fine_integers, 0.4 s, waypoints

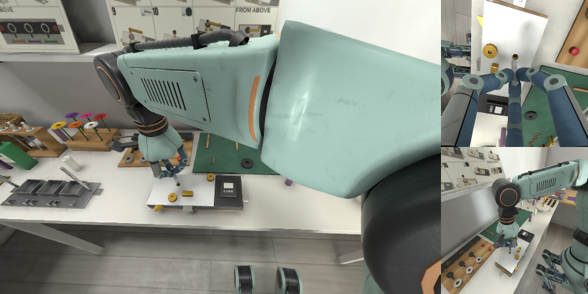R 340 361 130, 1 -1 -100, 97 -25 1, 5, tips 0 -9 146, 9 5 147, -9 6 146. Base. Head 3 45. Camera 104 214 468, 70 3 -71, 5 -100 0
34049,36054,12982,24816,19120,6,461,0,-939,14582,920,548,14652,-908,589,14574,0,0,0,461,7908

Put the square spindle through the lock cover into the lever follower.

34141,36071,12248,24871,19163,84,0,0,-204,14196,-382,-169,13849,201,246,13968,-7,-5,-1,457,7909
